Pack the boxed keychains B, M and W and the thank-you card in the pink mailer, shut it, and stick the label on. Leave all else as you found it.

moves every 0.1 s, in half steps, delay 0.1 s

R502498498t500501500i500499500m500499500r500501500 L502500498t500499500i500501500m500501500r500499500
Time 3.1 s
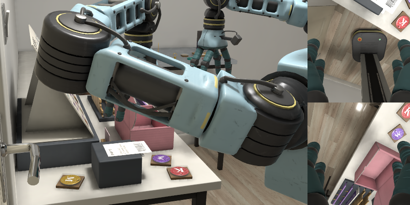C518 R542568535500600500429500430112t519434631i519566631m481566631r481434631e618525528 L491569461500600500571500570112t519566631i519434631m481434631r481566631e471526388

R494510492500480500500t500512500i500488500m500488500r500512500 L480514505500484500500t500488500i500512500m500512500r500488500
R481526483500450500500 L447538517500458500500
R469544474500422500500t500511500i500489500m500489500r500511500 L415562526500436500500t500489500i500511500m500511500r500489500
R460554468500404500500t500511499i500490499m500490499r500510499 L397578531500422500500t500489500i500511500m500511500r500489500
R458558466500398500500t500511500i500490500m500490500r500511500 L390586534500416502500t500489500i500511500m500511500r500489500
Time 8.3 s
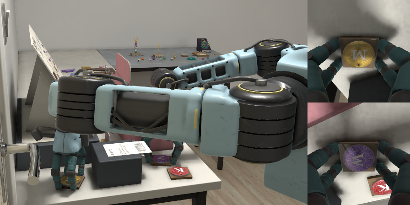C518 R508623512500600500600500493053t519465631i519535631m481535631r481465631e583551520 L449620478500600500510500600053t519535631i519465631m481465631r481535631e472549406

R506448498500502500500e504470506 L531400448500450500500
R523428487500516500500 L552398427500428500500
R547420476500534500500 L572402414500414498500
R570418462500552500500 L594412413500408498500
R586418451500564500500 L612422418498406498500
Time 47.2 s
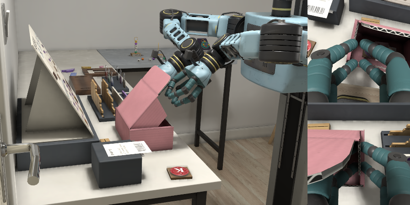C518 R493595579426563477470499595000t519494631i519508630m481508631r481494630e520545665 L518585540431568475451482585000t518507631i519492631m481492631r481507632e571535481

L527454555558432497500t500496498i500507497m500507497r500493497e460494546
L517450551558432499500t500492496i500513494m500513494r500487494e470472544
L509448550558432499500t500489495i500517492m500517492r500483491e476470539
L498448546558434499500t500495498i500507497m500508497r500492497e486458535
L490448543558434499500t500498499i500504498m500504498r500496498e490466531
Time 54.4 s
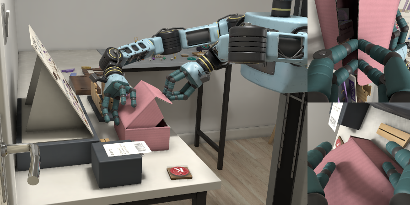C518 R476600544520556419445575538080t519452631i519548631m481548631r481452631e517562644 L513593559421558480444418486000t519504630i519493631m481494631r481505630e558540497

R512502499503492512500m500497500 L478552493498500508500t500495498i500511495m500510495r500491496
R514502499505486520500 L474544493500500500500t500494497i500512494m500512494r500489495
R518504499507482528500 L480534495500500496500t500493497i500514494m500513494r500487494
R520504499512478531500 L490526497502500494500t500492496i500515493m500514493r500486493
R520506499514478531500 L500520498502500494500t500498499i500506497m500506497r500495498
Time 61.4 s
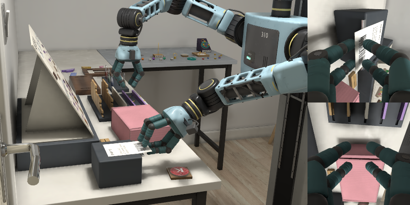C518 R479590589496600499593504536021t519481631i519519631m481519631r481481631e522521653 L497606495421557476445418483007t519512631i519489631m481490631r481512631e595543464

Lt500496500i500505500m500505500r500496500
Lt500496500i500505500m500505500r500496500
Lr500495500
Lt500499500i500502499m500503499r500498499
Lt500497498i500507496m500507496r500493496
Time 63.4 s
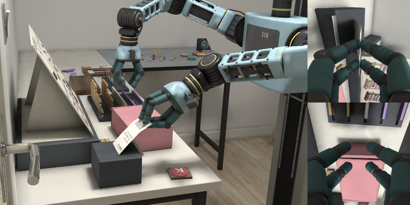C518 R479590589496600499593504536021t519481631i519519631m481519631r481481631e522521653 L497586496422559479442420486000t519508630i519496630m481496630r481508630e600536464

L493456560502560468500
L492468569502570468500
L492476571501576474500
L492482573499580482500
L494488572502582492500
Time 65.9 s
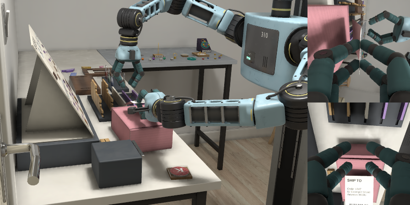C518 R479590588496600499593504536021t519481631i519519631m481519631r481481631e522521653 L495594544466519592493402518000t519508630i519496630m481496630r481508630e586568472

R535526412 L504526496459502486500
R541528398 L504530494453500484500
R541530394500502500500 L504530494453500484500
R541534398 L504528496455500484500
R536544414498502500500 L502520496459500486500i500508496m500509496r500488494
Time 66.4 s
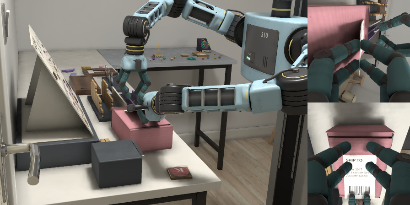C518 R486595569497600500594503534021t519481631i519519631m481519631r481481631e520524638 L496600543471547583485412544000t519508630i519496630m481496630r481508630e583558471

R529554434 L502514498463498488500
R518554461 L500508500474498491500
R509550482 L500502502t500495498i500506497m500507496r500491495
R506534494 L500494506t500498500i500502499m500502499r500497499
L501488510t500501500i500499500m500499500r500501500
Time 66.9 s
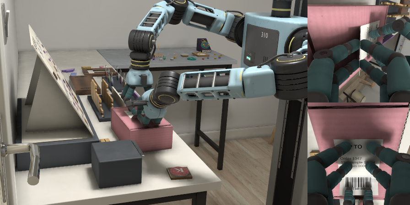C518 R490604561497600499594504534021t519482631i519519631m481519630r481481631e520529630 L496603543473562574479421558000t518508630i519495630m481495630r481507630e580552472

Ri500500501m500500501 L500488506498500500500t500503500i500497500m500497500r500504500
L502492502498502498500t500505500i500495500m500496500r500506500
L502496498496502498500t500508500i500490500m500491499r500507500
Rt500499500r500500501 L504498496t500505501m500491500r500505501
Ri500501501m500501501 L504498494494500498500t500502501i500494501m500492499
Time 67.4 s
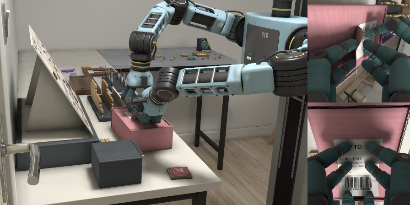C518 R490605561496600499594504534021t519481631i519518631m481518631r481481631e520529630 L496601543474563573479423560013t519516630i519486630m481485631r481514630e579551473

hold
Ri500502501 L504496492494500498500m500498499r500501500
L504496492494500498500
Rm500502501 L503498490494500498500m500501499
L503498490494500498500
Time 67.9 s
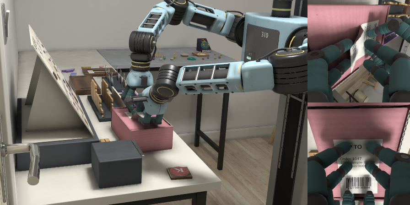C518 R490605560497600498594504534021t519481631i519518631m481518631r481481631e520529630 L496601543474566570478425562016t519516631i519483631m481480631r481516631e579549473

L503498490m500502499
Rt500500501i500503501 L503496490494500498500i500501499m500503499
Rr500499501 L503496490m500503499
Rm500503501 L503496490494500496500m500503499
L504498494m500502500
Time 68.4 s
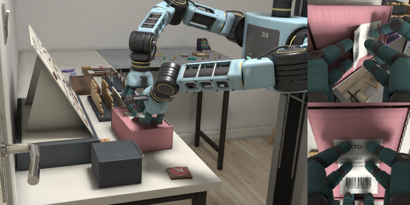C518 R490604560496600498594504534021t519481631i519519631m481518631r481482631e520529630 L497601541475569568477427565015t519516631i519484631m481483630r481516631e579548472

hold
Rr500498500 L500500500
Ri500503501
hold
hold
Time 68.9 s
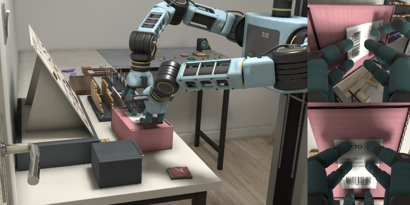C518 R490605560496600499594504534021t519481631i519519631m481519631r481481631e520529630 L497601540476570567476428566015t519516631i519484631m481484631r481516631e579548473

hold
Rt500499500
Rm500503501 L498500502
hold
Ri500504501
hold
Rm500504501
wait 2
L507498484
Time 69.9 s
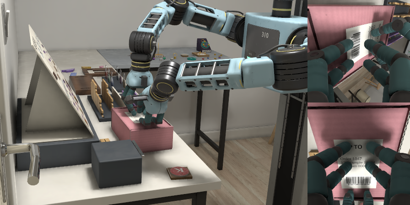C518 R490605560496600499594504534021t519481631i519519631m481519631r481481631e520529630 L497601540476570567476428566015t519516631i519484631m481484631r481516631e579548473

R502508504 L514492465t500506500i500494500m500494500r500506500
R502494504t499499500 L521480443502500502500t500513500i500488500m500488500r500512500
R502480500i500504501 L526464427504500502500e546492470
R511474477m500504501r500500501 L530450416506502502500t500507500r500508500e557488471
R520474453i500501500m500501500 L535440410508502502500e559486471
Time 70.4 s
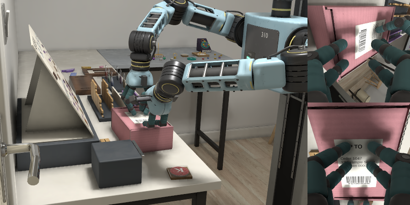C518 R490603560497600499594503534025t518480631i519522632m481522632r481480631e520528629 L500597530475568569477427564038t519528631i519474631m481474631r481526631e586547468

R529488432t501501500i500498500m500498500r500501500 L537436408508500504500
R528504426i500497499m500497499 L535436410508500504500
R521520443 L525452435
R514530467 L516472463
R505526490 L507488488
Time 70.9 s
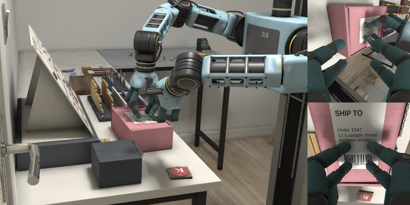C518 R494604548497600499594503534022t519481631i519520631m481519631r481481631e522531619 L506587514473565572478424561039t519528631i519472631m481472631r481528631e596545464

R504516500
hold
hold
hold
hold
R502490502i500500501m500500501
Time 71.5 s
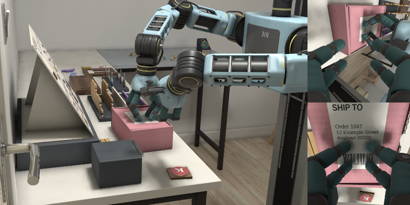C518 R494605547496600498594504534022t519481631i519519631m481519631r481481631e522531618 L506586514474565572479424561039t519528631i519472631m481472631r481528631e596545464

R500468504
R499434514
R496406532t500494500i500506500m500506500r500494500e506450530
R495402558t500488500i500511500m500511500r500488500 L502496504500500500500
R494410580r500489500
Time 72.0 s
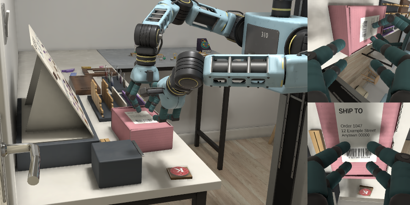C518 R494593551496600499594504534031t519476631i519523632m481523632r481476631e523525623 L506586514474565572478424561039t519528631i519472631m481472631r481528631e597545464

R493426600
R492436615t500498500
R494444622
R496448620
R499462590
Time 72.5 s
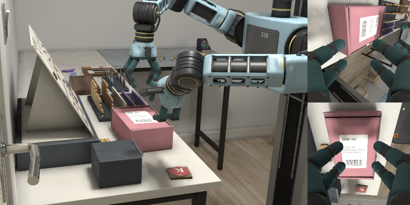C518 R492581571496600498594504534044t519469631i519530632m481530632r481469631e523517643 L506586514474564572478424561039t519528631i519472631m481472631r481528631e596545464

R499478556
L502500502
hold
hold
hold
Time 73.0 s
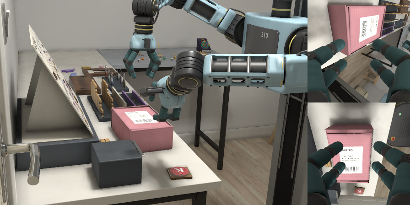C518 R491578578497600499594504534044t519469631i519530632m481530632r481469631e524516649 L506586514474565572478424561039t519528631i519472631m481472631r481528631e596545464

hold
hold
hold
R502500504
hold
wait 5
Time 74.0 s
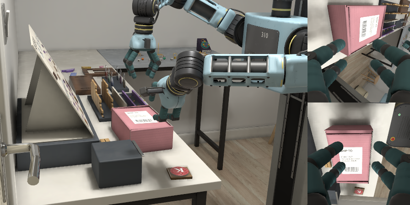C518 R491578578497600499594504534044t519469631i519530632m481530632r481469631e524516649 L506586514474565572478424561039t519528631i519472631m481472631r481528631e596545464

hold
hold
hold
hold
hold
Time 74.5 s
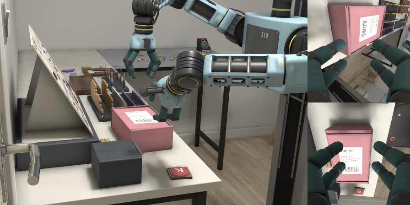C518 R491578578497600499594504534044t519469631i519530632m481530632r481469631e524516649 L506586514474565572478424561039t519528631i519472631m481472631r481528631e596545464

done
